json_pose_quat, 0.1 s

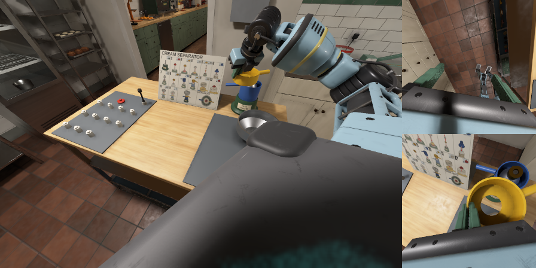R 488 -536 1116, 46 -20 -87, -40 -92 0, 4. L 473 410 1160, 0 0 -100, 0 -100 0, 110. Base. Head -40 48. Camera 141 -51 1374, 51 -43 -74, -64 -77 0
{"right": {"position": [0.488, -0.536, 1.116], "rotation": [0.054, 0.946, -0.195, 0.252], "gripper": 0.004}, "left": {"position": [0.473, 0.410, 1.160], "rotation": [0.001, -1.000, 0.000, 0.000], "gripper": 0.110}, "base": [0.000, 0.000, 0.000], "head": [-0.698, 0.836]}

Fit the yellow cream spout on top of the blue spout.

{"right": {"position": [0.510, -0.588, 1.112], "rotation": [0.091, 0.910, -0.322, 0.245], "gripper": 0.000}}
